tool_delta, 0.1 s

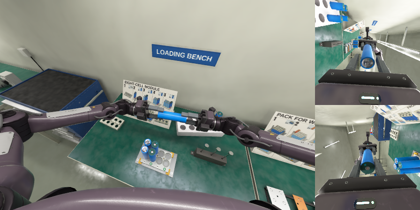R 122 418 287, -97 1 22, 1 100 0, 40. L 18 420 311, 98 -1 -21, -1 -100 1, 52. Base. Camera 739, 0 75 66, 100 0 0

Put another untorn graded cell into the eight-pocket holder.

R500499500501500500490 L500500500500500500460 B500500500
